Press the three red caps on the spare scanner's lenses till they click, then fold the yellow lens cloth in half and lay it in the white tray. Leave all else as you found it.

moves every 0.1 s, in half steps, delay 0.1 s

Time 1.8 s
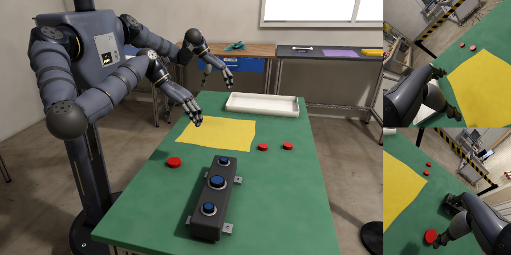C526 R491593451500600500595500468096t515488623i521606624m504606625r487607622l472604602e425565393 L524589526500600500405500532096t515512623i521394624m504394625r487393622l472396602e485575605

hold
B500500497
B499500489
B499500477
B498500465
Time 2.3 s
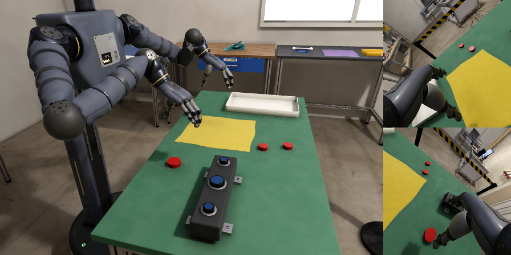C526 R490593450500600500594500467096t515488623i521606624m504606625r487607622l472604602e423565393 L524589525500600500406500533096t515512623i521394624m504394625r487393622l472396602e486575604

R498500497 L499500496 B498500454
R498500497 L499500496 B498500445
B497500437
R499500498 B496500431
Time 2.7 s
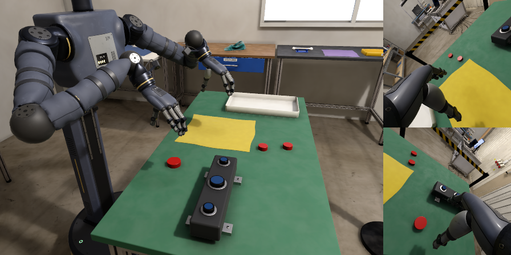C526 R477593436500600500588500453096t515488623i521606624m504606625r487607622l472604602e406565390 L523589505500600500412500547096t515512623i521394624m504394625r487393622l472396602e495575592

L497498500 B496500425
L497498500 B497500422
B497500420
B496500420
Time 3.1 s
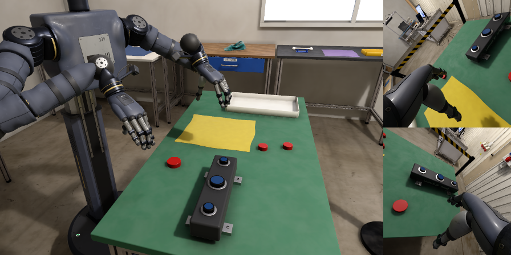C526 R455593420500600500576500435096t515488623i521606624m504606625r487607622l472604602e376565390 L514589476500600500424500565096t515512623i521394624m504394625r487393622l472396602e507575567

L500500500 B496500421
B496500425
B497500431
B497500437
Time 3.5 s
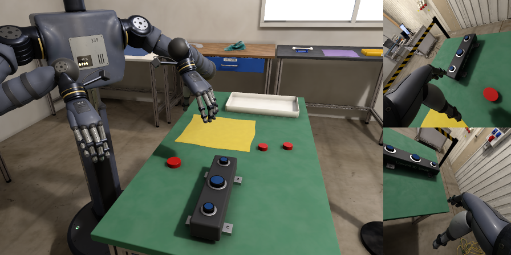C526 R432593409500600500561500421096t515488623i521606624m504606625r487607622l472604602e345565398 L502589452500600500439500579096t515512623i521394624m504394625r487393622l472396602e514575540

B497500445
L501500502 B497500455
B498500466
L502500503 B499500476
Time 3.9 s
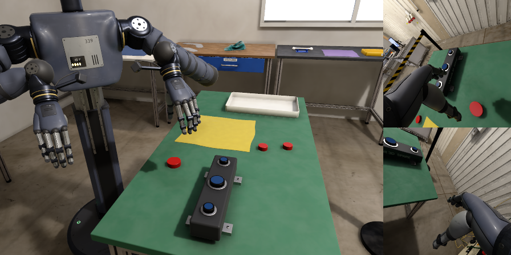C526 R412593404500600500547500412096t515488623i521606624m504606625r487607622l472604602e324565408 L488589435500600500453500588096t515512623i521394624m504394625r487393622l472396602e514575519

R503500500 B500500488
R506500501 L504500502
hold
hold
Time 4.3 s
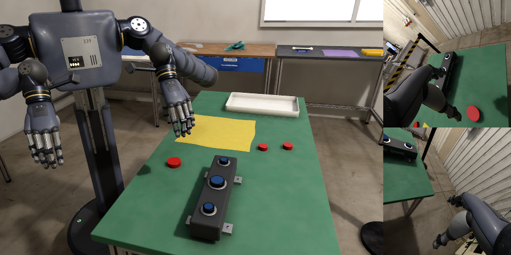C526 R407593403500600500543500410096t515488623i521606624m504606625r487607622l472604602e319565411 L484589431500600500457500590096t515512623i521394624m504394625r487393622l472396602e514575514

hold
hold
hold
hold
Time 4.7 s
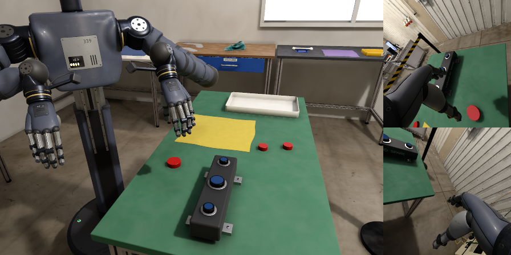C526 R407593403500600500543500410096t515488623i521606624m504606625r487607622l472604602e320565410 L484589431500600500457500590096t515512623i521394624m504394625r487393622l472396602e514575514

L501502502t500499500i500501500m500501500r500501500
L499512506500506500500t500491501i500509501m500509500r500509500l500507504
L496524511500514500500t500489501i500512501m500512500r500512500l500509505
L494540515500522500500t500485501i500514501m500512500r500512500l500509504
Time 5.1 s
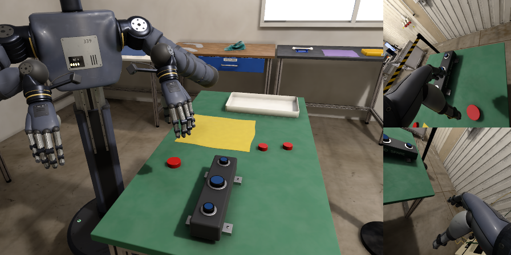C526 R407593403500600500543500410096t515488623i521606624m504606625r487607622l472604602e320565410 L484590432500600500460500591093t515507624i521400625m504399625r488398622l472399604e514575516

L493552521500528500500t500492500i500506500m500511500r500511500l501509504
L494560525500532500500t500489501i500505501m500503500r500506500l501505502
L492564526498534501500t500497500i500502500m500502500r500502500l500504502
L492566526498534501500t500491500i500504500m500502500r500502500l500502501
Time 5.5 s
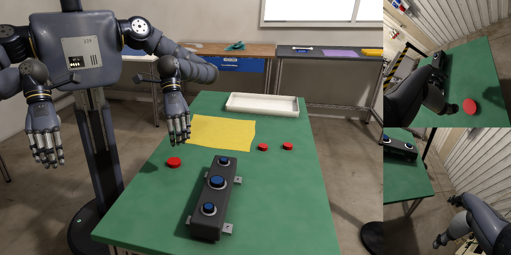C526 R407593403500600500543500410096t515488623i521606624m504606625r487607622l472604602e319565410 L483602436500600500480500598069t515494625i521410626m504410625r488410622l473409608e515576526

L492564526500534500500t501480498i500510500m500506500
L493562523500532500500t500499500i500499500m500501500
L493556521500530500500t500507500i500499500m500501500
L495544516500524500500t499513500
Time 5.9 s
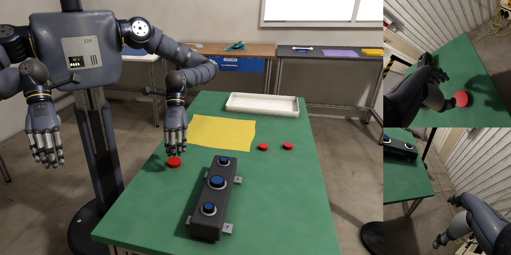C526 R407593403500600500543500410096t515488623i521606624m504606625r487607622l472604602e319565410 L481615442500600500505500600055t516483624i521415626m504413625r488412622l472410609e516575538

L497528512498516501500
L499514506
hold
hold
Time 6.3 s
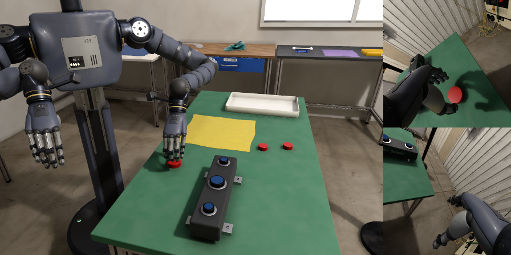C526 R407593403500600500543500410096t515488623i521606624m504606625r487607622l472604602e319565410 L480621444500600500514501599066t515494624i521413626m504412625r488412622l472410609e516574542

hold
L501512504
L502524506
L503532508
L502534503
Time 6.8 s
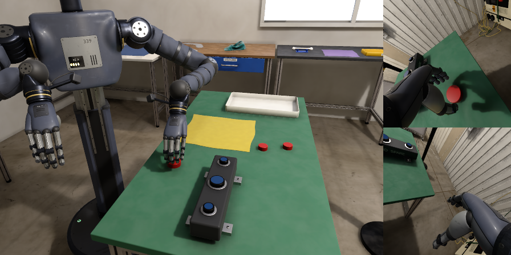C526 R407593403500600500543500410096t515488623i521606624m504606625r487607622l472604602e320565410 L481623444500600500514500599066t515494624i521413626m504412625r488412622l472410609e516574543

L501534502
L500528500t500494500i500502499m500504500r500504500l500503500
L500516500i500503499m500505500r500505500l500504500
L500506500t500494500i500504500m500505500r500505500l500503500
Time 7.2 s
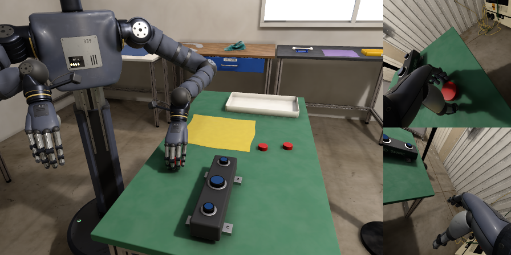C526 R407593403500600500543500410096t515488623i521606624m504606625r487607622l472604602e320565410 L481630445500600500514500599065t515493624i521414626m504413625r488413622l473411609e514576543

Lt500495500i500506500m500505500r500505500l500499499
Lt500496500m500505500r500505500l499497498
Lt500496500i500505500m500505500r500505500l499497498
Lt500496500i500505500m500505500r500505500l499492498
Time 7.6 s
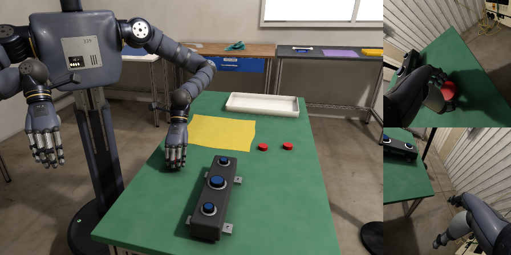C526 R407593403500600500543500410096t515488623i521606624m504606625r487607622l472604602e320565410 L481631445500600499514501599052t515487624i521420625m504419625r488419622l474417611e514576543

Lt500496500i500505500m500505500r500505500
Lt500496500i500505500m500505500r500505500
Lt500501500i500499500m500505500r500505500
Lt500499500i500501500m500501500r500504500
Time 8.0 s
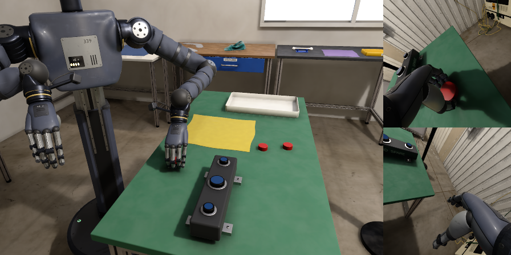C526 R407593403500600500543500410096t515488623i521606624m504606625r487607622l472604602e320565410 L481631445500600500514500599046t515485624i521424625m504424626r488425622l473410609e514576543

L500498500t500493499i500503499m500501499
L500484500t501486498i500506499m500502499
L504464495t501484498i500507499m500504499l500501500
L514446479500498500500t501486498
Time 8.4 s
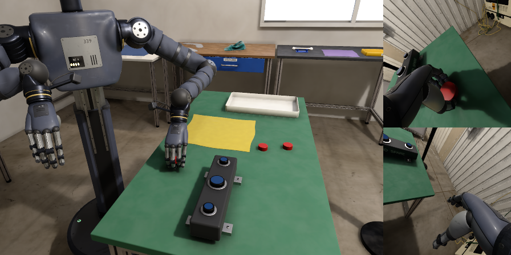C526 R407593403500600500543500410096t515488623i521606624m504606625r487607622l472604602e320565410 L481630445500600500514500599045t515484624i521425625m504424625r488429622l473410609e514576543

L529436462502496499500i499509499m500506499r500501500
L540436447502494499500l500501500
L545440437500492500500l500502501
L547444433500492500500
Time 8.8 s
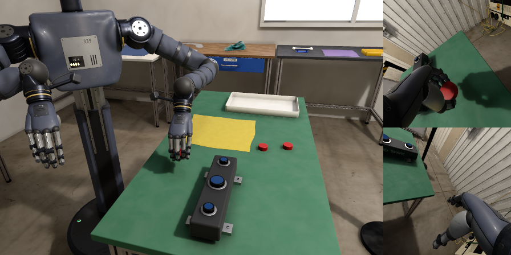C526 R407593403500600500543500410096t515488623i521606624m504606625r487607622l472604602e320565410 L485619439500600500512500599043t515482624i521424625m504424625r488430622l473411609e517574537

L549446432500492500500
L551454428500492500500l500499500
L554462423499492498500
L556474422499492498500
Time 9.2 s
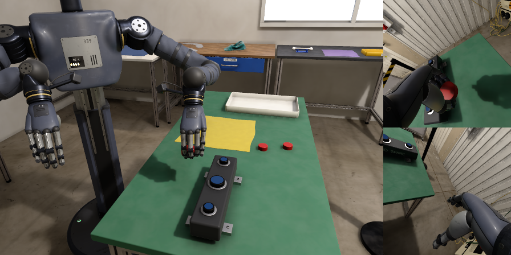C526 R407593403500600500543500410096t515488623i521606624m504606625r487607622l472604602e320565410 L497606423500600500506500600043t515483624i521425625m504424625r488430622l473412610e517573523

L557484420499492498500
L555492424500492500500
L550494431500494500500
L538496448499494498500
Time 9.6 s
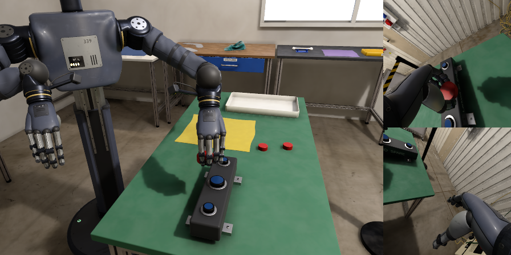C526 R407593403500600500543500410096t515488623i521606624m504606625r487607622l472604602e320565410 L508602408500600500501500600043t515483624i521425625m504424625r488430622l473412610e514571507

L526496465
L513498485
L505500496
Lt499487498l500498499
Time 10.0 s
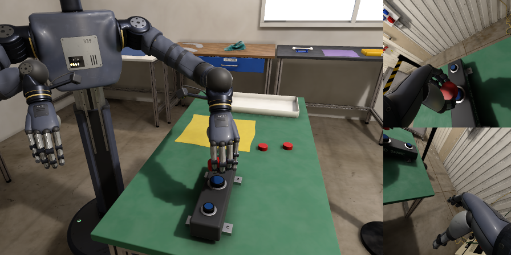C526 R407593403500600500543500410096t515488623i521606624m504606625r487607622l472604602e320565410 L515601398500600500498500600043t515483624i521425625m504424625r488430622l473412610e512570499

hold
L500502500
L500516500
L502530499
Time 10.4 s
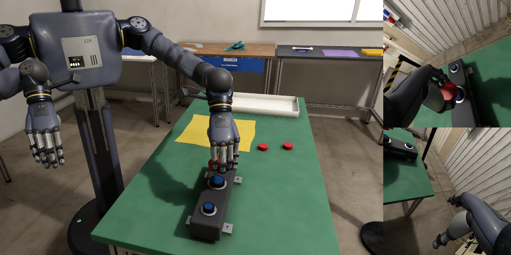C526 R407593403500600500543500410096t515488623i521606624m504606625r487607622l472604602e320565410 L515601398500600500497500600043t514483624i521425625m504424625r488430622l473413610e512570499

L502542499
L500542497e496510505
L499536498
L498526501
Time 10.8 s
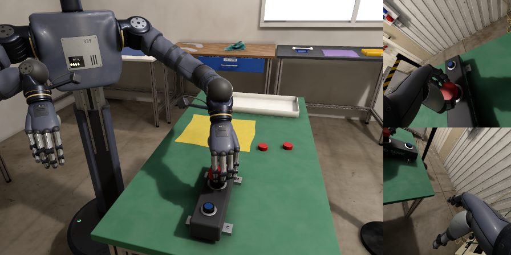C526 R407593403500600500543500410096t515488623i521606624m504606625r487607622l472604602e320565410 L515608398500600500497500600043t514483624i521425625m504424625r488430622l473413610e511572500

L498522501
L500518500t501490499i500506499m500504499l499498499
L500512500t500497500i500502500m500501500l500499500
L500504500t500501500i500499500m500499500r500499500
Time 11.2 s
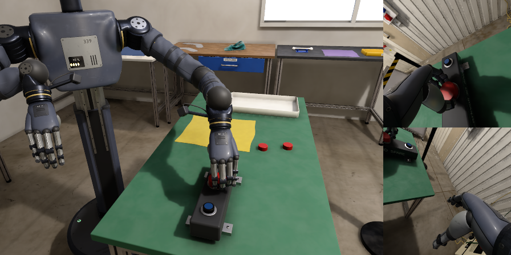C526 R407593403500600500543500410096t515488623i521606624m504606625r487607622l472604602e320565410 L515614397500600500497500600044t514483624i521425625m504424625r488430622l473413610e510574500

Lt500502500i500497500m500497500r500497500l500497499
Lt500503500i500496500m500496500r500496500l500496499
Lr500496500l500498499
Lr500496500l500499500
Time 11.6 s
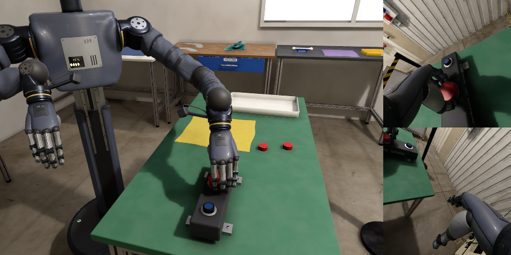C526 R407593403500600500543500410096t515488623i521606624m504606625r487607622l472604602e320565410 L515615397500600500497500600049t514485624i521422625m504421625r488428622l473413610e510574500

Li500499500r500493500
L500496500t501503500i500496500m500496500r500491500l499497499
L500480500t501504500i500495500r500491500
L500462503l499500500
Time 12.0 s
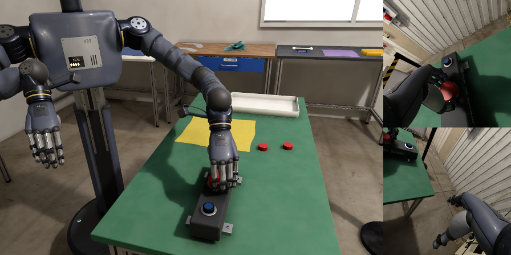C526 R407593403500600500543500410096t515488623i521606624m504606625r487607622l472604602e320565410 L515615397500600500497500600053t514487624i521420625m504419626r488420622l473412609e510574500

L499460518506500501500
L500470536510500500500
L502488542513500500500
L500504536511500501500
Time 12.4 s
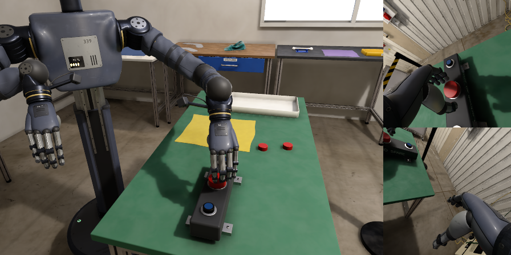C526 R407593403500600500543500410096t515488623i521606624m504606625r487607622l472604602e320565410 L515608401500600504497496600060t515490624i521416625m503416625r488415622l472411609e512571502

L499522521
L498532507
L500538500
L501548502m501498500
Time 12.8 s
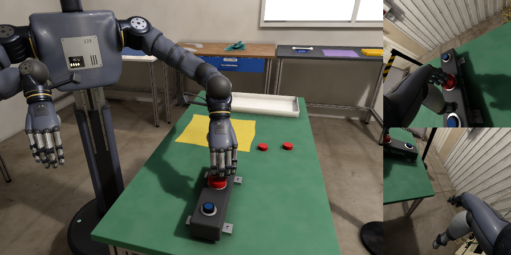C526 R407593403500600500543500410096t515488623i521606624m504606625r487607622l472604602e320565410 L515610406500600507497493600059t515490624i521417625m504417625r488415622l472411609e513572505

L501548504m501497501
L501548504i500497501m501496501
Li500496501m501496501
Lm501495501
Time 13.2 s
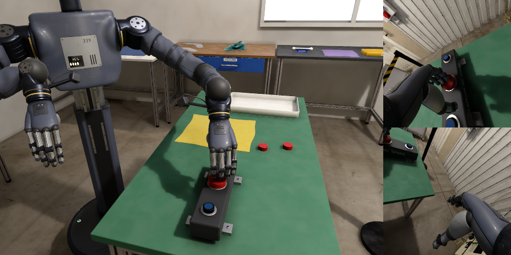C526 R407592404500600500543500410096t515488623i521606624m504606625r487607622l472604602e320565410 L515610406500600503497497600057t515491624i521418625m504418624r488415622l472411609e513573506

L501542504i500495501m501494501
L502520503i500494501m500494502
L502496503m500494502
L504476502i501495501
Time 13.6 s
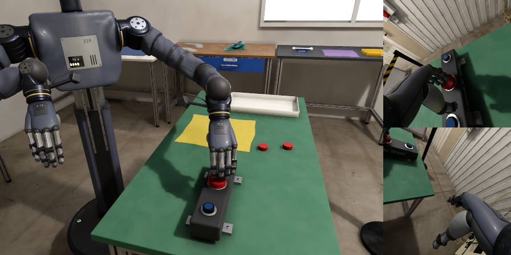C526 R407593404500600500543500410096t515488623i521606624m504606625r487607622l472604602e320566410 L515610406499600505497495600060t515491624i521416625m504415625r488415622l472411609e513573506

L509462508504500499500i500499500
L527462535i500502500m500502500
L546472563499500498500i500503500m500503499
L563488578497500500500m500503499
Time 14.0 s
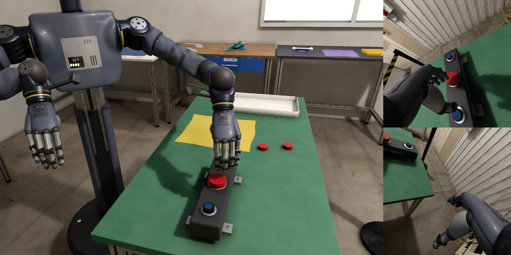C526 R407593403500600500543500410096t515488623i521606624m504606625r487607622l472604602e320566410 L519604411500600507497493600063t515491624i521414626m504413626r488415622l472411609e515570508

L569500583m500502499
L569504583498500501500i500501500e522476587
L566504583497500500500
L566506583497500500500
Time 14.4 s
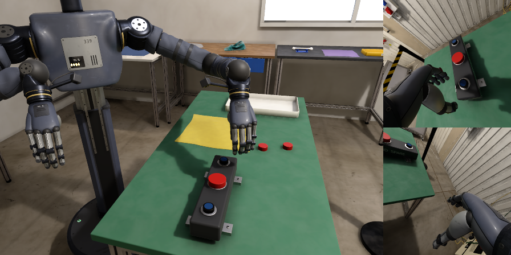C526 R407593403500600500543500410096t515488623i521606624m504606625r487607622l472604602e320565410 L533603429500600505497495600061t515491624i521415626m504415625r488415622l472411609e520566525

L566512583498500501500t500496500i500503500m500504500r500504500l500503500
L565524581498500501500t500497500i500501500m500501500l500506500
L564536579497500500500t500492500i500503500m500502500
L562544576497500500500t500499500i500501500
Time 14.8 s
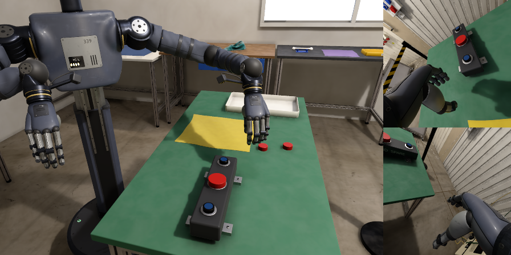C526 R407593403500600500543500410096t515488623i521606624m504606625r487607622l472604602e319565410 L547607446500600503497497600056t515488624i521417626m504417625r488418622l472416610e522561541

L560546575497500500500t500494500i500504500m500502500
L558546572497500500500t500502500i500502500
L553542565497500500500
L541534549
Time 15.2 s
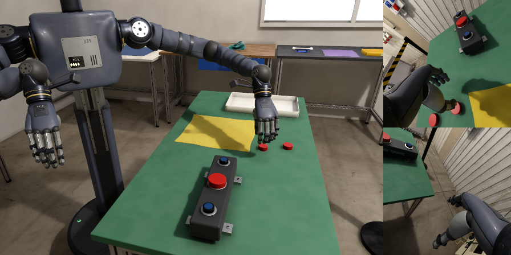C526 R407593403500600500543500410096t515488623i521606624m504606625r487607622l472604602e319565410 L560616462500600501497499600050t515485624i521420626m504419625r488419622l472418609e521557551

L529524534t500501500
L513512517500500500500
hold
hold
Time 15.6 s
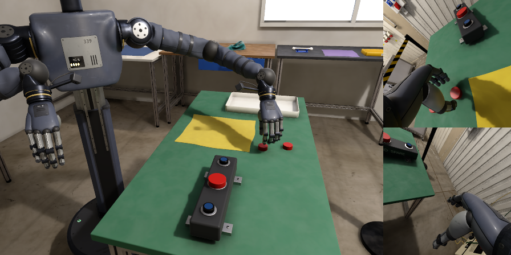C526 R407593403500600500543500410096t515488623i521606624m504606625r487607622l472604602e319565410 L565621468500600500497500600052t515487624i521420626m504419625r488419622l472418609e521558553

hold
hold
L500512500
L498526501
L497536500
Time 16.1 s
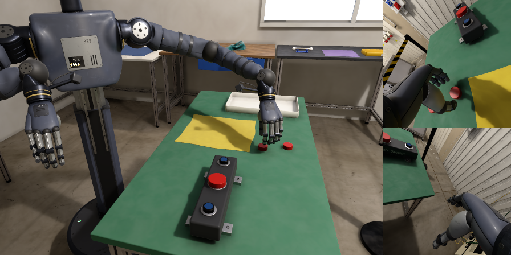C526 R407593403500600500543500410096t515488623i521606624m504606625r487607622l472604602e320565410 L565622468500600500498500600052t515487624i521420626m504419625r488419622l472418609e520558553

L498536501
L498532501
L498528501t500496500i500505500m500504500r500504500l500504500
L500516500t500495500m500505500r500505500
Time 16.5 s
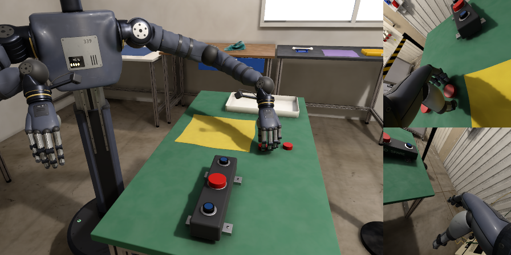C526 R407593403500600500543500410096t515488623i521606624m504606625r487607622l472604602e320565410 L565629468500600500498500600052t515487624i521420626m504419625r488419622l472418609e519562552

L500506500t500495500i500505500r500505500l500504500
L500504500t500496500i500506500m500505500r500505500l500504500
Lt500496500i500506500m500505500r500505500l500504500
Lt500496500i500507499r500505500l500505500
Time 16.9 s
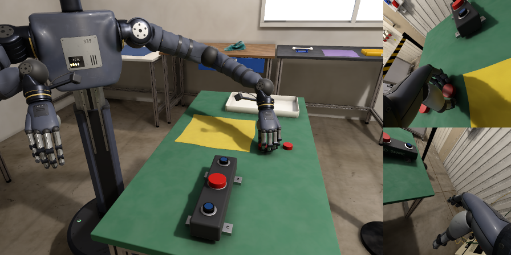C526 R407593403500600500543500410096t515488623i521606624m504606625r487607622l472604602e320565410 L565631468500600500497500600042t515482625i521424626m504425625r488425622l472423609e519563551

Lt500496500i500508499m500505500r500505500l500505500
Lt500495500i500507499m500505500r500505500l500505500
Li500505500r500505500l500505500
Lt500501500i500499500m500505500r500505500l500505500
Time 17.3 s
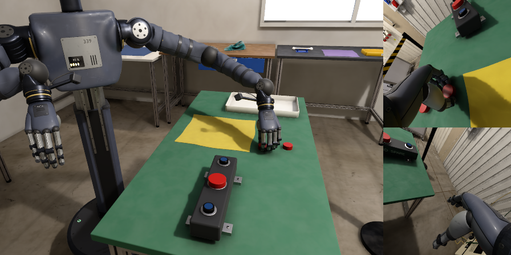C526 R407593403500600500543500410096t515488623i521606624m504606625r487607622l472604602e320565410 L565631468500600500497500600032t515478625i521431625m504431625r488431622l472429609e519563551

Lt500496499i500501500m499500500r500504500l501505500
L500500500t500490498i500504499m500501499
L497484500t501484497i499507499m500502499
L494464495t501485497m500504499
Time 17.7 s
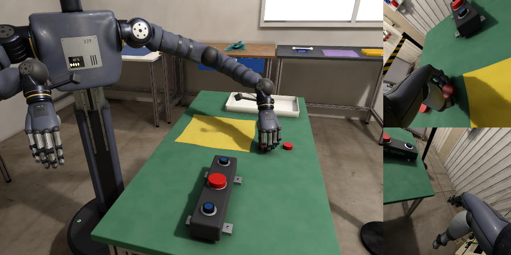C526 R407593403500600500543500410096t515488623i521606624m504606625r487607622l472604602e320565410 L565631468500600500497500600031t515478624i521432625m504431625r488436622l473434609e519563551

L480446477t501486497i499509498m500506498r500502500l500501500e509466508
L462436461t500489498i500509498
L448436446t500491498i500508498
L441444437i500507498m500505499
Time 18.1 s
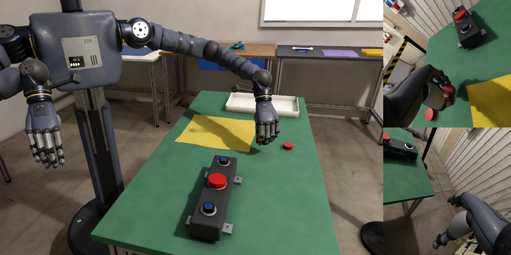C526 R407593403500600500543500410096t515488623i521606624m504606625r487607622l472604602e320565410 L559619462500600500497500600029t515476624i521432626m504431625r488438622l473436609e521557553

L439446434
L437448435
L436454433
L433462430
